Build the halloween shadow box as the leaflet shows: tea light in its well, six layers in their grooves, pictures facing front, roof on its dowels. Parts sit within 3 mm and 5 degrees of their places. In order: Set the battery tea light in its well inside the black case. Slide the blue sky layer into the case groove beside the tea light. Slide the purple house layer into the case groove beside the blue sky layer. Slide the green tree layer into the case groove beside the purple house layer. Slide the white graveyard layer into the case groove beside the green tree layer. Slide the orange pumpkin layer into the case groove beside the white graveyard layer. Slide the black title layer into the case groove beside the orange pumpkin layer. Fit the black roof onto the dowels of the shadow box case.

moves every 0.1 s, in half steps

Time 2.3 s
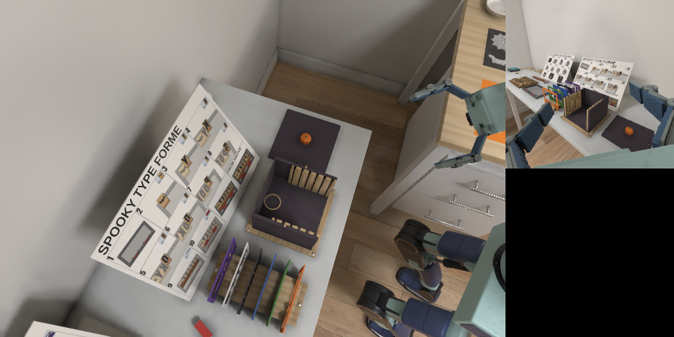C567 R587661337404507472471472591138e656582308

hold
B505501500
B518502500
B533504500
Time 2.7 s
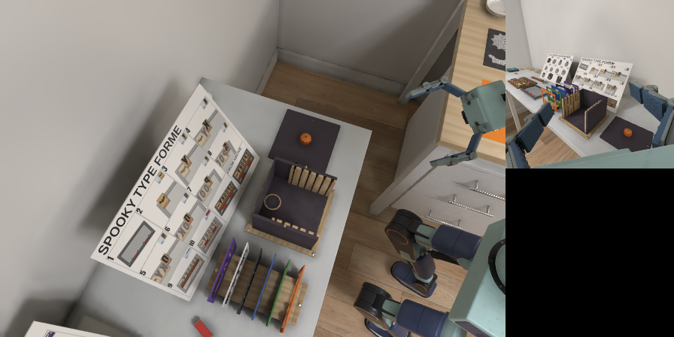C567 R585661338404507472471472591138e654582310

B546505500
B551506500
B549506500
B540505501
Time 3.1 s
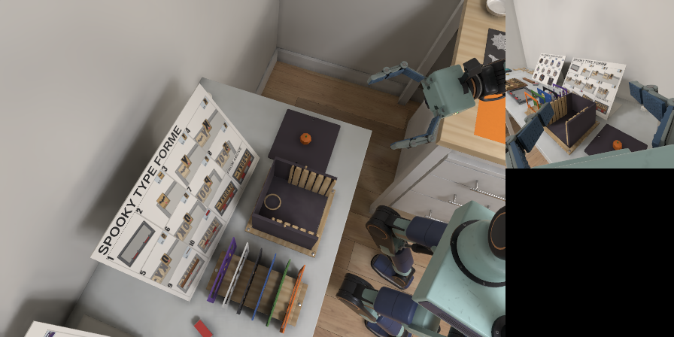C567 R566661349404507472471472591138e635582320

B525503501
hold
hold
hold
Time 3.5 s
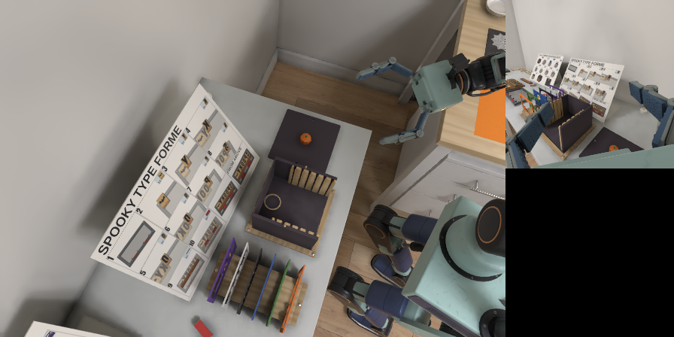C567 R561661351404507471471472591138e630582323

hold
hold
R486506507495508496460
R470512516494518492460
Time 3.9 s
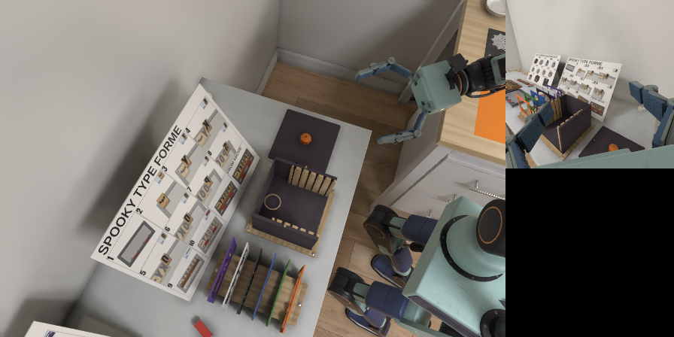C567 R558662353404509475474474593136e630582322

R456516523490524489460
R449520528488530486460
R448520529487532484460
R447520528487532484460
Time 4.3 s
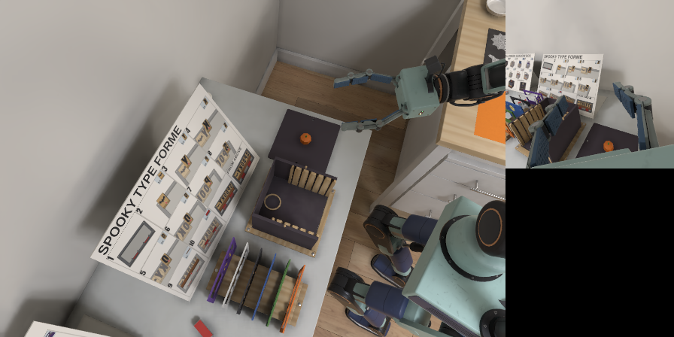C567 R549665358402516492489483598092e625579317

R444520531487532484462
R444520531487532484500
R444522531486532482500
R442524532486530482500
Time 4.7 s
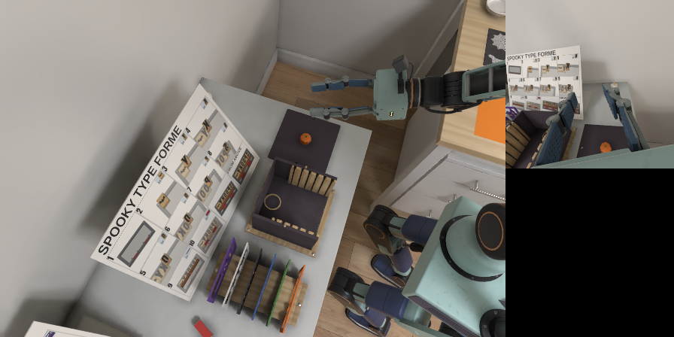C567 R535671365406530514513494599054e620577310

R434524534486530482500
R429526537487530480500
R425526539485528476500
R420528541485526476500
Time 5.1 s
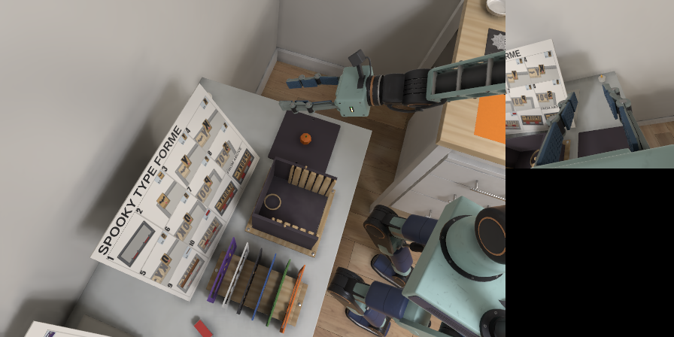C567 R519677373416547529532500595054e615577308

R413530545486522473500
R412532543488516472500
R417530540489510474500e476534580
R423530538490506476500e501552614
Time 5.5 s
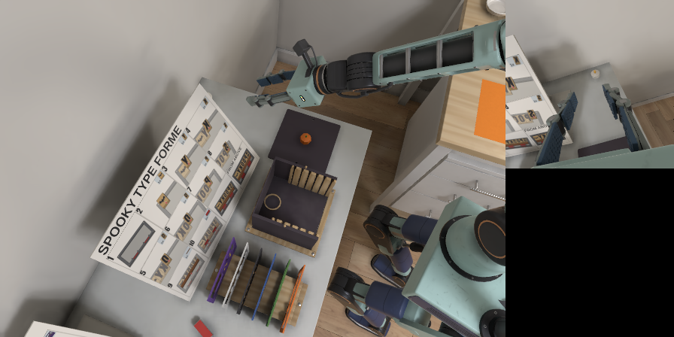C567 R501684382431565531541501591054e608582321

R427524547493502477500e508578638
R418522551493496477500
R410526549489492474500
R410528549490490476500
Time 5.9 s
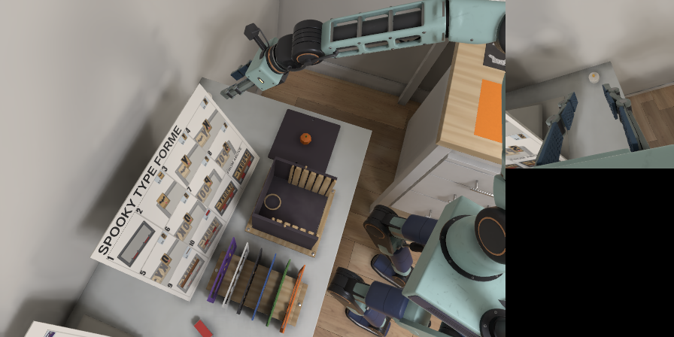C567 R482690392444579524538500592054e604603350

R416528541491488478500
R425530539493488479500
R432530538495490482500
R440538531497492486500
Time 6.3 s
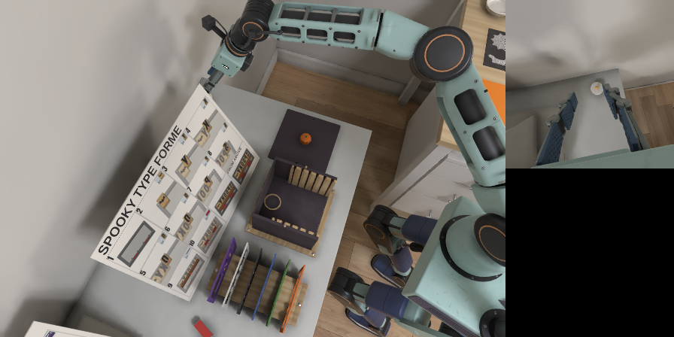C567 R467697401455588513530500595054e582626358

R448548527498494488500
R469542518498498492500
R489526510
R498508505
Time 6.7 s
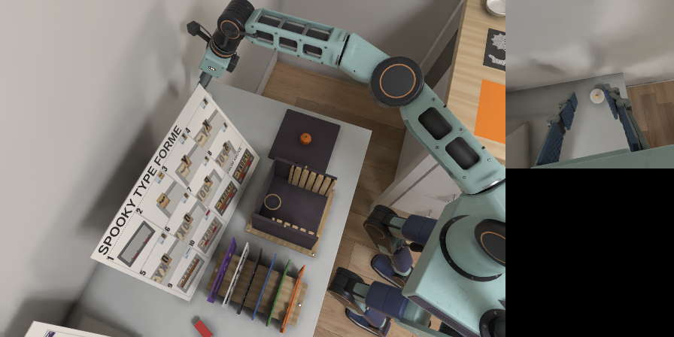C567 R462705403460591511528501596054e566641353

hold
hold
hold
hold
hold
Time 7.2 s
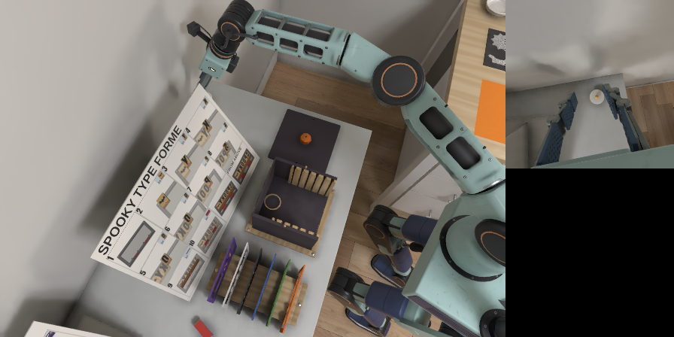C567 R461705403460591511528500596054e567640354

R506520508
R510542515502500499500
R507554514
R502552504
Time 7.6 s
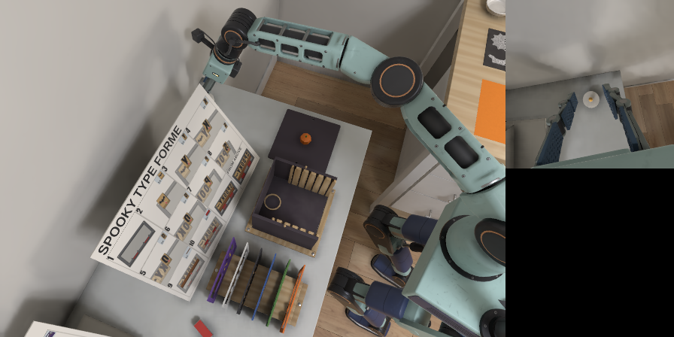C567 R463713405460591512528500596054e568643355

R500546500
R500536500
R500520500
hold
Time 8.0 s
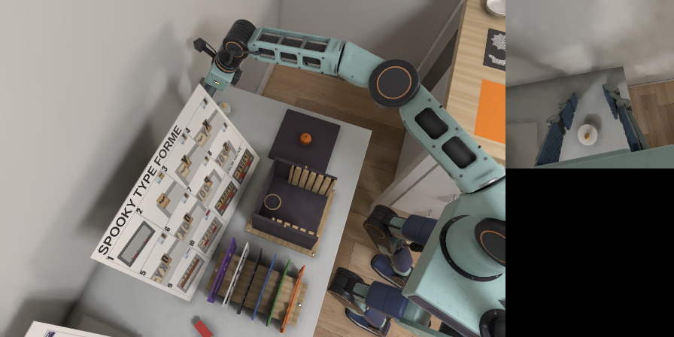C567 R463720405460591512528500596054e568646357

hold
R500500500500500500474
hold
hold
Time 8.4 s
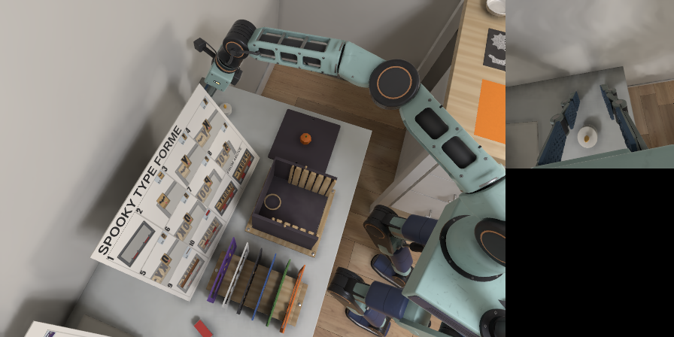C567 R463720405460591512528500596039e568646357

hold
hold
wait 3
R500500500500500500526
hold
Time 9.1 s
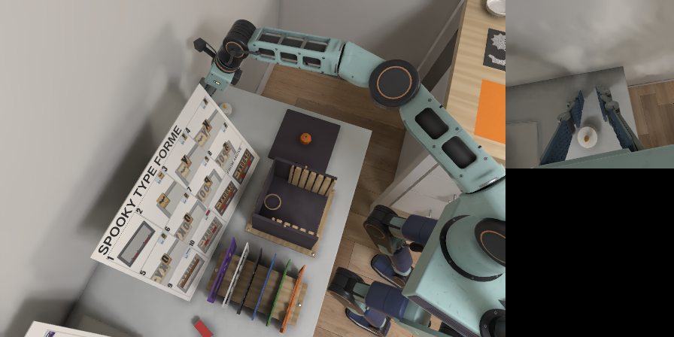C567 R463720405460591512528500596029e568646357

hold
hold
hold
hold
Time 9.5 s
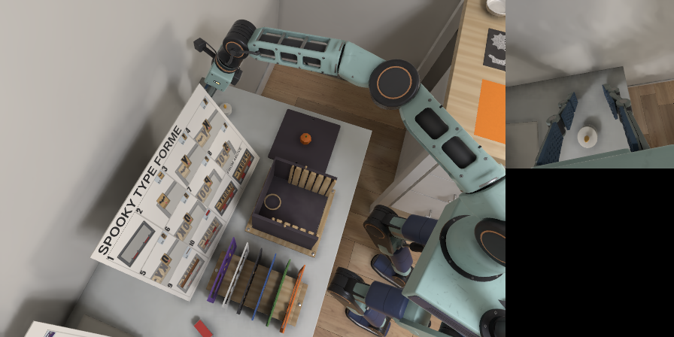C567 R463720405460591512528500596054e568646357

R500486500
R500462500
R512446492500506500500
R535452475499516498500
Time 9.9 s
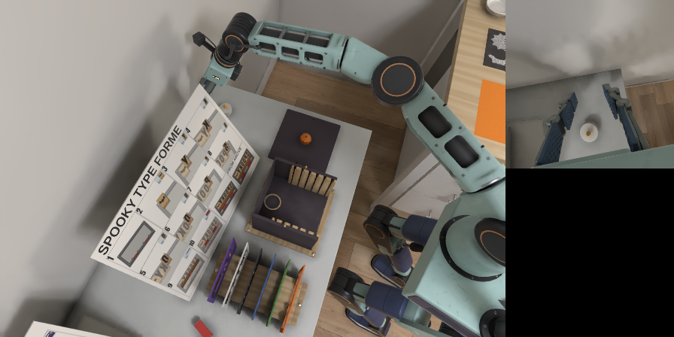C567 R463713405460591513530500595054e570642356

R555470463498526496500
R565490455495532496500
R554516461495526496500
R535538477498516496500
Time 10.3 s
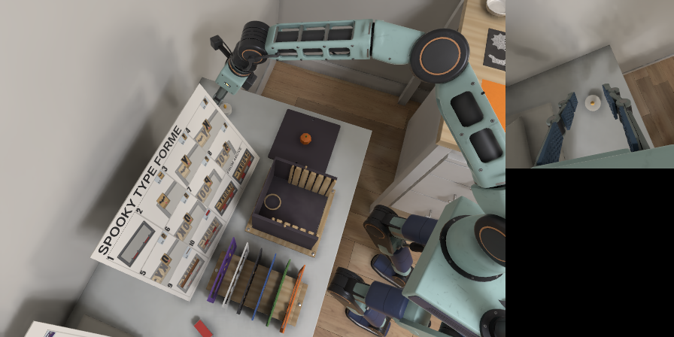C567 R476710396465592519548500588054e581625357

R515548490499508498500
R505546497
R500532500
R498514501
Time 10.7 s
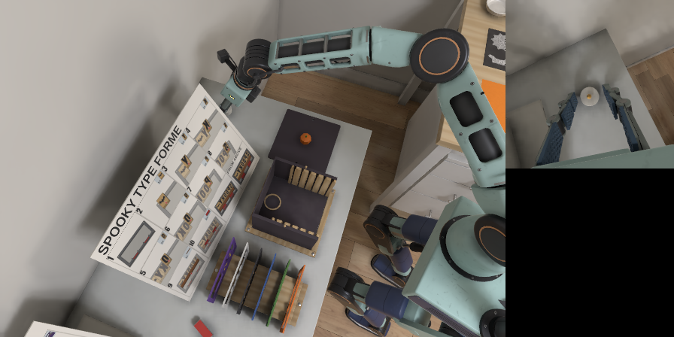C567 R478719395467592520551500586054e581626357

hold
hold
R500500500499500498474
hold
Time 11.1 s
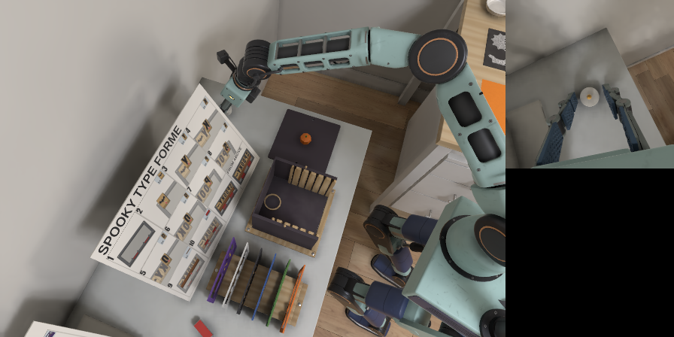C567 R478720395467592520551500586053e581627357

hold
hold
hold
hold
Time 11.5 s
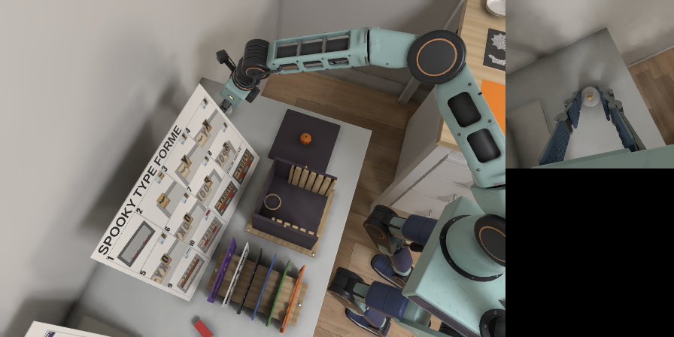C567 R478720395467592520551500586035e581627357

hold
R500500500500500500490
hold
hold
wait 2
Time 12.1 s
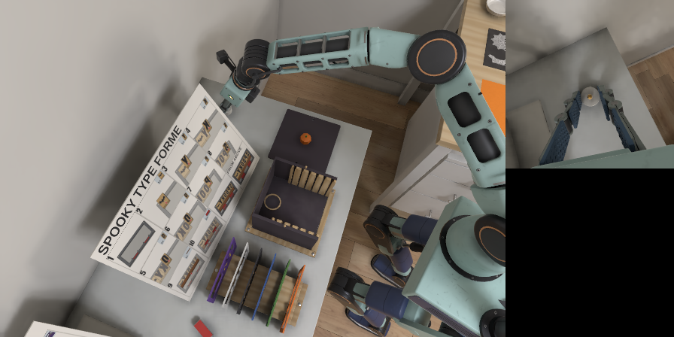C567 R478720395467592520551500586035e581627357

R500470500
R502436499
R502408499
R501396497
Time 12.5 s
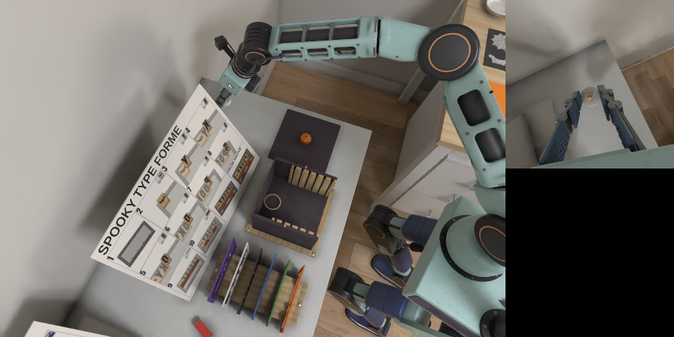C567 R478708395467592520551500586035e582622356

R503392496
R507392492500498500500
R517396485
R531400473500496500500
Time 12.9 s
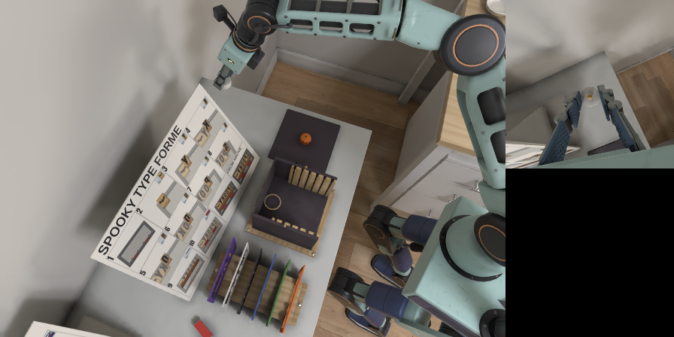C567 R480681393467592520551500586035e586613351

R550424454500496500500
R564452436499494498500
R564474420499492498500
R559486409497492499500
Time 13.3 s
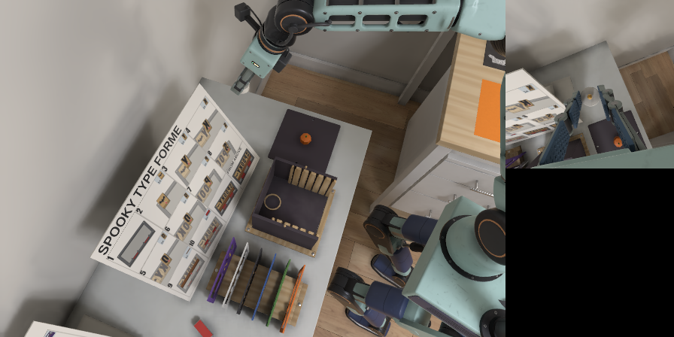C567 R492671380465592519547499588035e601599345

R551498402497492499500
R546506397496492497500
R541512396498492496500
R535514394499492498500
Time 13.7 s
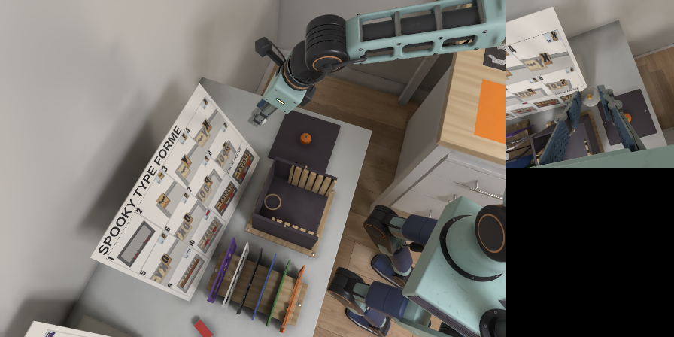C567 R503672356465592517541499591035e612588333

R532516396497492499500
R532518396497492499500
R531522394497492499500
R530526397499492498500e517486471
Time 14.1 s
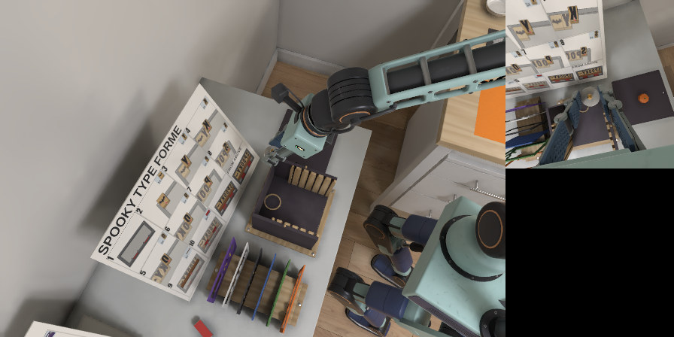C567 R510676333464592515536499593035e617581321

R527546412499494498500e504494487
R521570431497494499500e485494485
R511590456
R504598482
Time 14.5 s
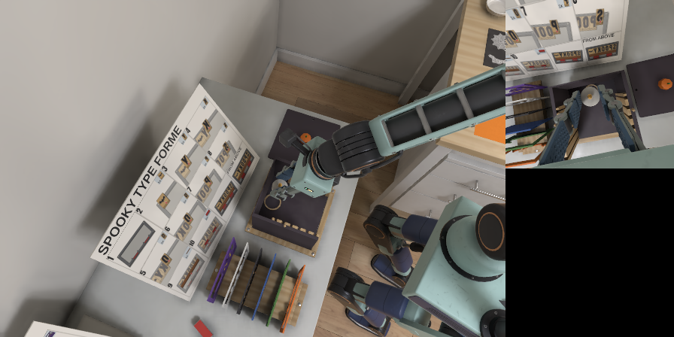C567 R514692320464592513533500594035e614579317

R502600495
R500588500
R501560502
R501532502
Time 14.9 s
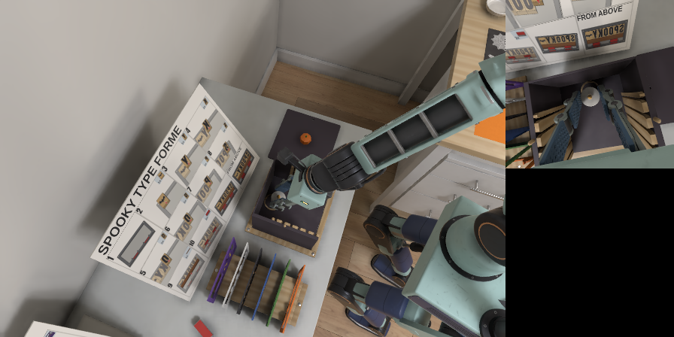C567 R514708319464592512532500595035e602582319

R501514502
hold
hold
hold
R490508503
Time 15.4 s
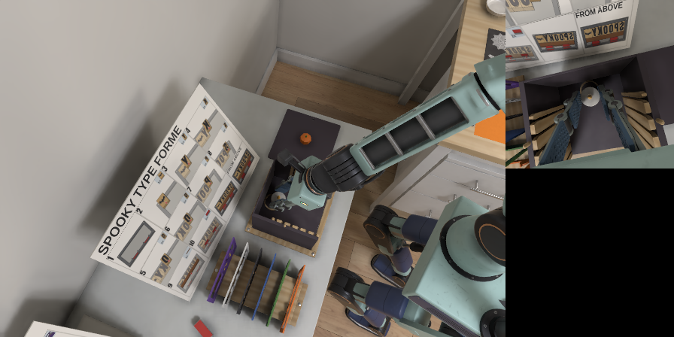C567 R514710320464592512533500595035e601582319

R482514505
R484518504
R490514503
R496512500
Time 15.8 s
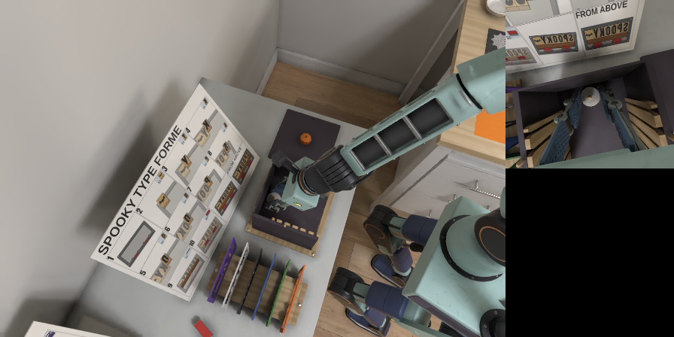C567 R511713320464593512533500595035e597585322

R497510499
R500508500
R500508500
R500508500
